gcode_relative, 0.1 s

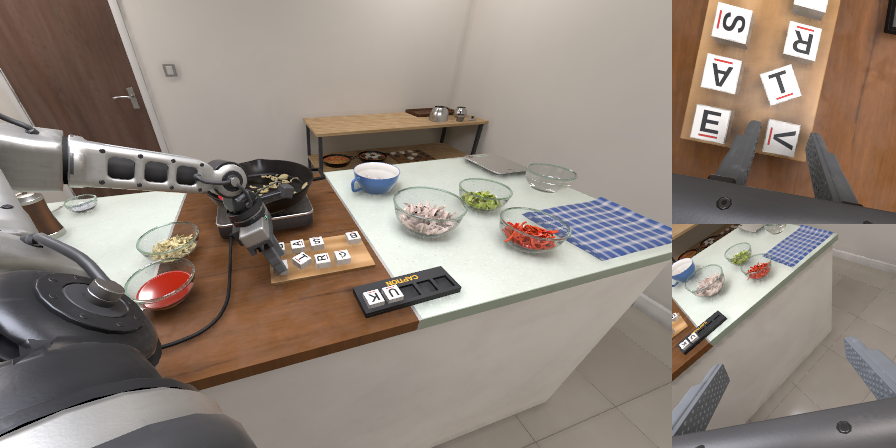R 277 -279 347, 75 33 -57, 38 -92 -4, 110. L 352 460 46, 28 -18 -94, -54 -84 0, 44. Base. Head 43 33. Camera 105 61 430, 62 57 -54, 68 -73 0

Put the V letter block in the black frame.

T2 G91 G1 X0.4 Y0.1 Z-4.3 A-0.2 B-0.1 C-0.3 S43.9
